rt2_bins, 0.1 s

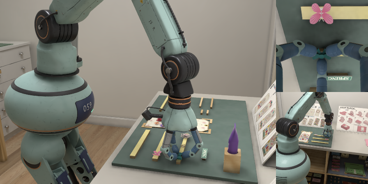R 474 -239 22, 0 0 -100, 50 87 0, 18, tips 0 -18 132, 15 7 133, -15 8 133. Base. Camera 588 -985 446, -28 91 -30, 96 28 -2

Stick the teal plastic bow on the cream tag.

0 128 128 129 128 128 128 250 128 128 128 128 128 128 128 128 128 128 128 128
